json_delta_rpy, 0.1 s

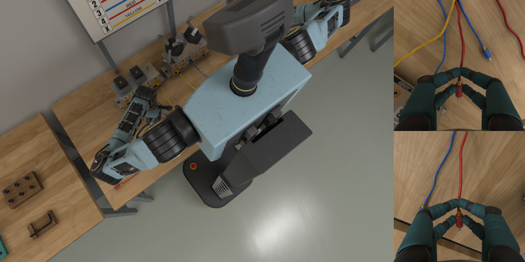R 342 -376 91, 0 0 -100, 85 52 0, 0, tips 18 -7 126, 19 4 126, -19 11 129, -19 -12 128. L 335 180 92, 0 0 -100, -73 68 0, 0, tips 19 7 126, 19 -4 126, -19 -12 129, -19 11 128. Base. Camera -114 265 1147, 25 -18 -95, -60 -80 -1

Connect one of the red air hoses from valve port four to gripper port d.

{"right": {"position": {"x": 7.3, "y": 10.0, "z": 0.5}, "rotation": {"roll": 0.0, "pitch": 0.0, "yaw": 3.8}}, "left": {"position": {"x": 7.4, "y": -5.4, "z": -0.4}, "rotation": {"roll": 0.0, "pitch": 0.1, "yaw": -3.5}}}
